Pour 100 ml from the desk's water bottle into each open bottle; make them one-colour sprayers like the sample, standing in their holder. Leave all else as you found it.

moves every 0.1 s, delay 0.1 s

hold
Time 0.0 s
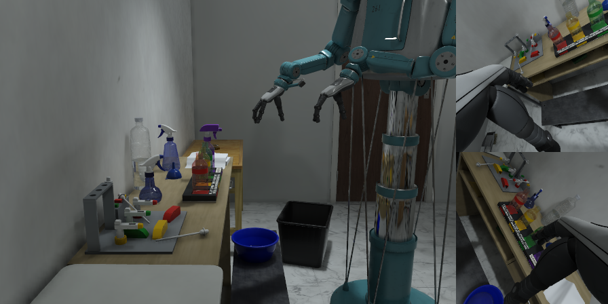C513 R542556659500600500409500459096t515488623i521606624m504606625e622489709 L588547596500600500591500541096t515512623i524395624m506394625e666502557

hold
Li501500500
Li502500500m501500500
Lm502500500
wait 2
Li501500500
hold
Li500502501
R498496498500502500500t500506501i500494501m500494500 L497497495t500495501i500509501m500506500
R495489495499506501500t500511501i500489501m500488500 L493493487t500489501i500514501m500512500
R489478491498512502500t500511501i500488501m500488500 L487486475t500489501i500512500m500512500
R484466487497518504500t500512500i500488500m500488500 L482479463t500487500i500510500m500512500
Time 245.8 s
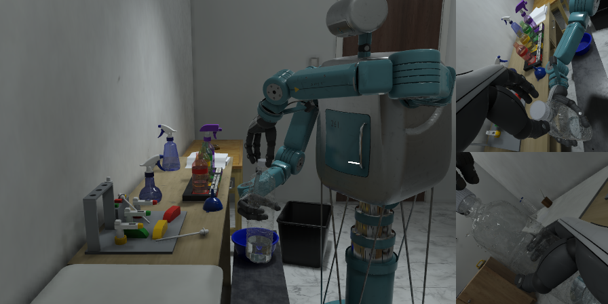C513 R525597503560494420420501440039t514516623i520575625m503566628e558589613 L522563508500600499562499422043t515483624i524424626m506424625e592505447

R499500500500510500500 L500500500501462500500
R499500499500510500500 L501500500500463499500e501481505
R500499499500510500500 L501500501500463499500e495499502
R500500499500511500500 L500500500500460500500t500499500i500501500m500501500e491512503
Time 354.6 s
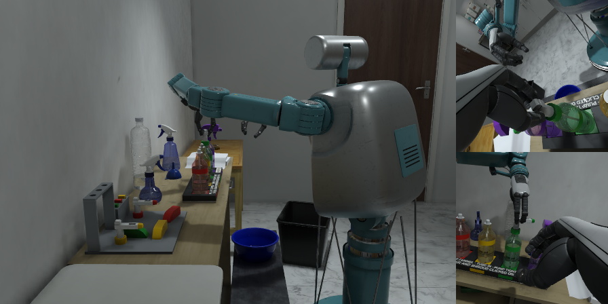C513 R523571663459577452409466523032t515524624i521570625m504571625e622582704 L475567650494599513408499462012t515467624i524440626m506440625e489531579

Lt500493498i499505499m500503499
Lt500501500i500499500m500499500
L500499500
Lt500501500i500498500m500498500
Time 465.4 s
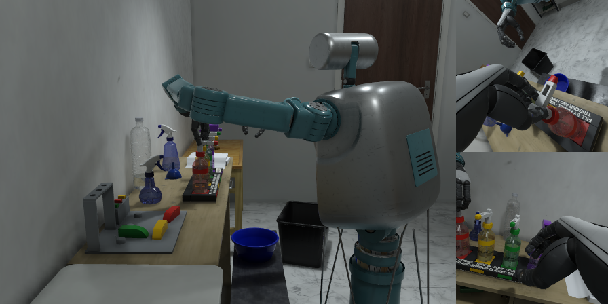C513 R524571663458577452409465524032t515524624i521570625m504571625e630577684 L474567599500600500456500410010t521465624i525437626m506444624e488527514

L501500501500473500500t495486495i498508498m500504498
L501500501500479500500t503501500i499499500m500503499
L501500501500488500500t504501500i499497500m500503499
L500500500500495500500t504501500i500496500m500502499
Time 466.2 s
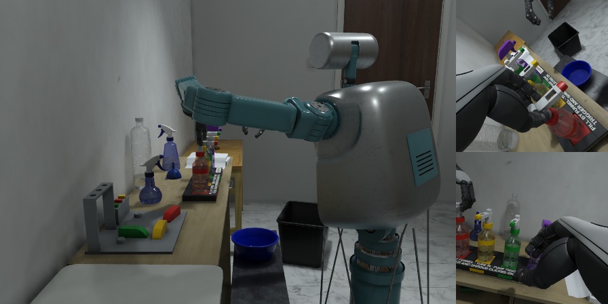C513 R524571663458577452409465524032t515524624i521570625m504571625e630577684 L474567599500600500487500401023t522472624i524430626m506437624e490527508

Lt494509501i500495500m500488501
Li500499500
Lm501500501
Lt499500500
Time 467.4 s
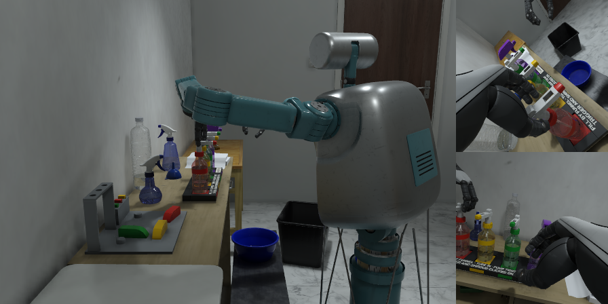C513 R524571663458577452409465524032t515524624i521570625m504571625e630577684 L474567599500600500487500401040t516481625i524425626m507426625e490527508

hold
hold
hold
hold
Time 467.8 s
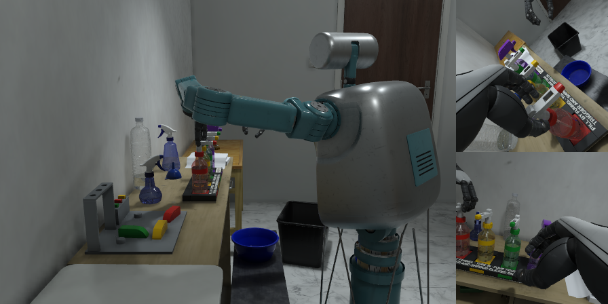C513 R524571663458577452409465524032t515524624i521570625m504571625e630577684 L474567599500600500487500401040t516481625i524425626m507426625e490527508

hold
hold
hold
hold
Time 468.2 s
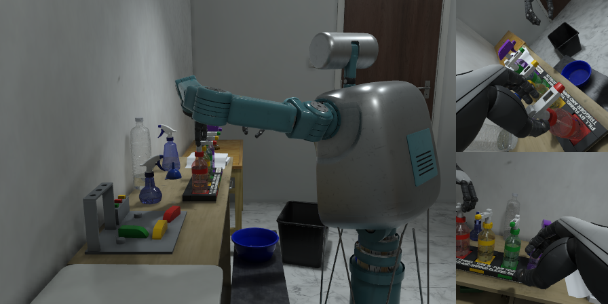C513 R524571663458577452409465524032t515524624i521570625m504571625e630577684 L474567599500600500487500401040t516481625i524425626m507426625e490527508

hold
hold
hold
hold
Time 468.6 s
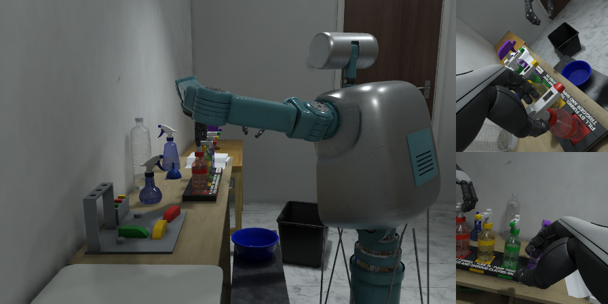C513 R524571663458577452409465524032t515524624i521570625m504571625e630577684 L474567599500600500487500401040t516481625i524425626m507426625e490527508

hold
hold
hold
hold
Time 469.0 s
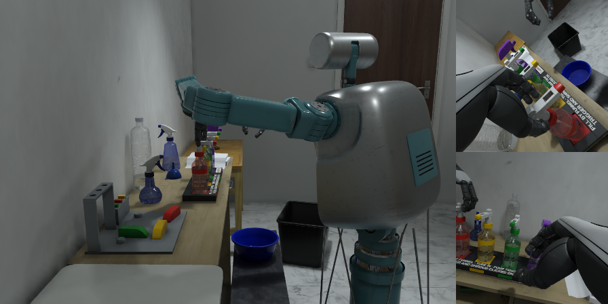C513 R524571663458577452409465524032t515524624i521570625m504571625e630577684 L474567599500600500487500401040t516481625i524425626m507426625e490527508

hold
hold
hold
hold
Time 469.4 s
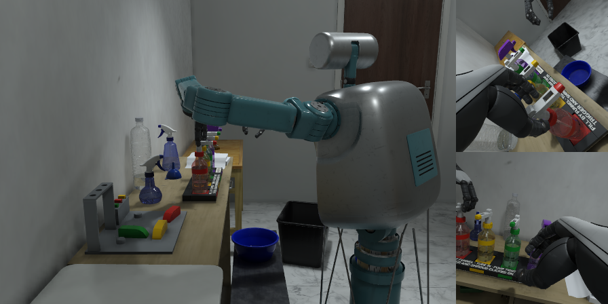C513 R524571663458577452409465524032t515524624i521570625m504571625e630577684 L474567599500600500487500401040t516481625i524425626m507426625e490527508

hold
hold
hold
hold
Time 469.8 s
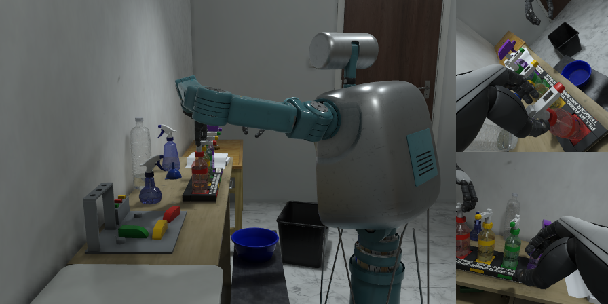C513 R524571663458577452409465524032t515524624i521570625m504571625e630577684 L474567599500600500487500401040t516481625i524425626m507426625e490527508

hold
hold
hold
hold
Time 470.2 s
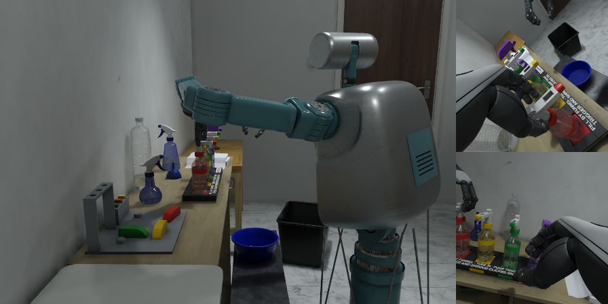C513 R524571663458577452409465524032t515524624i521570625m504571625e630577684 L474567599500600500487500401040t516481625i524425626m507426625e490527508

hold
hold
hold
hold
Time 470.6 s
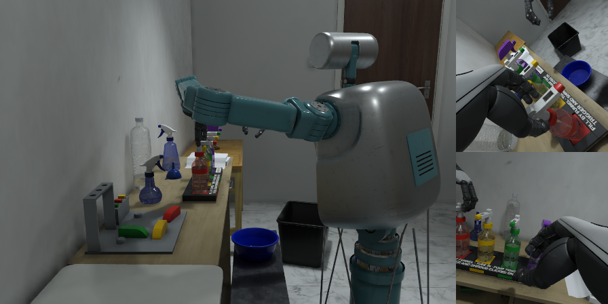C513 R524571663458577452409465524032t515524624i521570625m504571625e630577684 L474567599500600500487500401040t516481625i524425626m507426625e490527508

hold
hold
hold
hold
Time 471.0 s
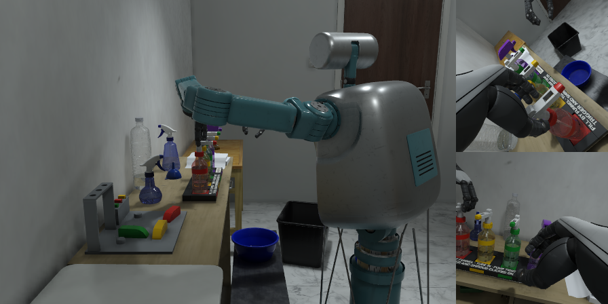C513 R524571663458577452409465524032t515524624i521570625m504571625e630577684 L474567599500600500487500401040t516481625i524425626m507426625e490527508

hold
hold
hold
hold
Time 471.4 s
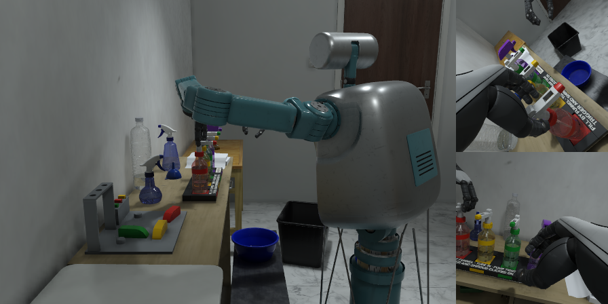C513 R524571663458577452409465524032t515524624i521570625m504571625e630577684 L474567599500600500487500401040t516481625i524425626m507426625e490527508

hold
hold
hold
hold
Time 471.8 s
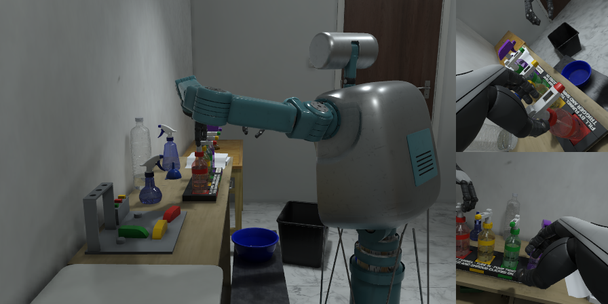C513 R524571663458577452409465524032t515524624i521570625m504571625e630577684 L474567599500600500487500401040t516481625i524425626m507426625e490527508

hold
hold
hold
hold
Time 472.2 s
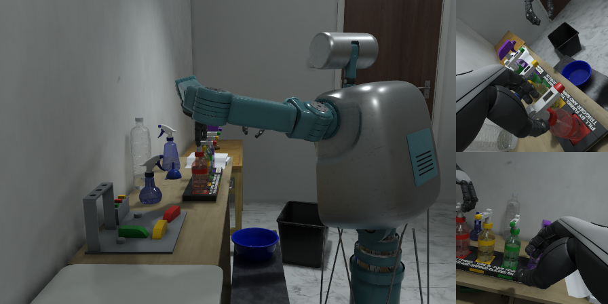C513 R524571663458577452409465524032t515524624i521570625m504571625e630577684 L474567599500600500487500401040t516481625i524425626m507426625e490527508

hold
hold
hold
hold
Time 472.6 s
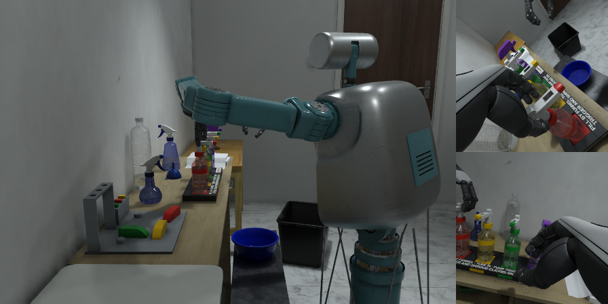C513 R524571663458577452409465524032t515524624i521570625m504571625e630577684 L474567599500600500487500401040t516481625i524425626m507426625e490527508

hold
hold
hold
hold
